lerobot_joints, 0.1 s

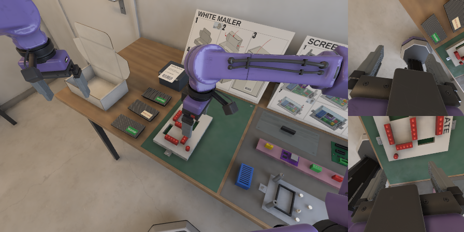R joints 117 42 75 115 -40 -101 50, 427 -113 969, 1 1 -100, 77 -63 0, 94. L joints 154 29 26 94 -11 -89 51, 515 254 1048, 0 0 -100, 0 -100 0, 94. Torso joints 686. Base. Camera 125 -9 1395, 61 -8 -79, -12 -99 0
{"right_j1.pos": 116.6, "right_j2.pos": 41.7, "right_j3.pos": 74.7, "right_j4.pos": 115.0, "right_j5.pos": -39.8, "right_j6.pos": -101.4, "right_j7.pos": 50.5, "right_grip.pos": 100, "left_j1.pos": 153.7, "left_j2.pos": 29.1, "left_j3.pos": 25.5, "left_j4.pos": 93.7, "left_j5.pos": -11.1, "left_j6.pos": -89.1, "left_j7.pos": 51.1, "left_grip.pos": 100, "t1.pos": 685.9, "forward.pos": 0.0, "left.pos": 0.0, "turn_left.pos": 0.0}

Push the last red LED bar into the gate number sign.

{"right_j1.pos": 121.1, "right_j2.pos": 53.5, "right_j3.pos": 73.7, "right_j4.pos": 120.0, "right_j5.pos": -35.2, "right_j6.pos": -108.2, "right_j7.pos": 47.6, "right_grip.pos": 100, "left_j1.pos": 153.7, "left_j2.pos": 29.1, "left_j3.pos": 25.5, "left_j4.pos": 93.7, "left_j5.pos": -11.1, "left_j6.pos": -89.1, "left_j7.pos": 51.2, "left_grip.pos": 100, "t1.pos": 685.6, "forward.pos": 0.3, "left.pos": 0.0, "turn_left.pos": 0.0}
